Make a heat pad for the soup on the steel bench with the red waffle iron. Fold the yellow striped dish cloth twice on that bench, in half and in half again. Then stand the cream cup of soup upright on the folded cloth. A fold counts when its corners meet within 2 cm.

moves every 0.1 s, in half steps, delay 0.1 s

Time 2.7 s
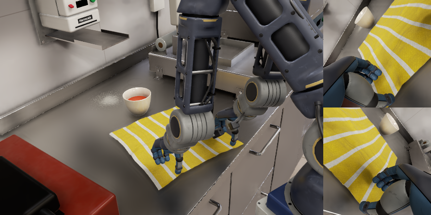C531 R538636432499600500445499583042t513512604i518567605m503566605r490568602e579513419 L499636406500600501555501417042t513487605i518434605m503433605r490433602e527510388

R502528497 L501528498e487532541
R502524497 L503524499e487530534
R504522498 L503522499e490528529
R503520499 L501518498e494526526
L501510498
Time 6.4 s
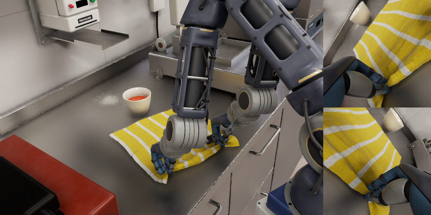C531 R535644436500600501445499583000t512532605i520540605m503541606r489538602e574520424 L496643410500600501555501417000t512469606i517457606m503458605r489462602e530523409

R492460518 L491462515t502480493
R486446524i496491496 L487448522
R481436533 L480436530
R476432541 L473430538
R472432548t503519493 L469432544
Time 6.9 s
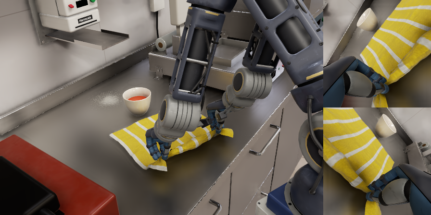C531 R531632441500600501445499583000t511533605i517542605m503541606r489538602e581512419 L492633416500600501555500417000t512468606i517456606m503458605r489462602e537513402

R469438552i500489495 L469438549e518468462
R465448559 L463448555
R462460564 L460460560
R460488567 L458486563
R459514569 L457514565
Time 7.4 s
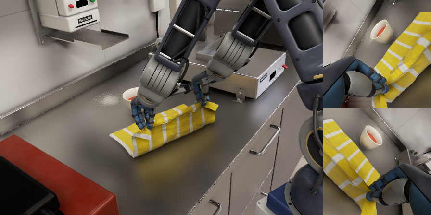C531 R522618456500600500445499583000t511533605i517542605m503541606r489538602e585507416 L483618430500600500555500417000t512468606i517456606m503458605r489462602e541506394

R462538564 L460538560
R467552555 L466552550
R476558544 L475558539
R484556535 L481554528
R490544522 L488542516
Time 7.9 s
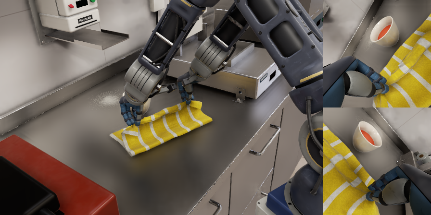C531 R512627472500600501444499583000t511533605i517542605m503541606r489538602e575519425 L473628446500600500555500417000t512468606i517456606m503458605r489462602e534518406

R496530511 L493530508
R500516504 L497516501
hold
hold
R504500500
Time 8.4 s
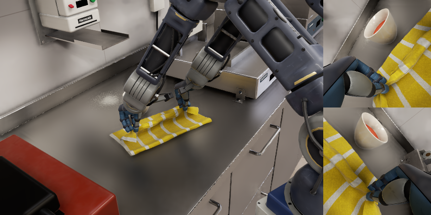C531 R510634475499600501445499583000t511533605i517542605m503541606r489538602e572525429 L471635449500600501555501417000t512468606i517456606m503458605r489462602e531524411

R503502502 L501500498
R501508505 L496508502
R498516511 L494516506
R496524514 L489522510
R495528516 L486524512
R495526516 L488524509
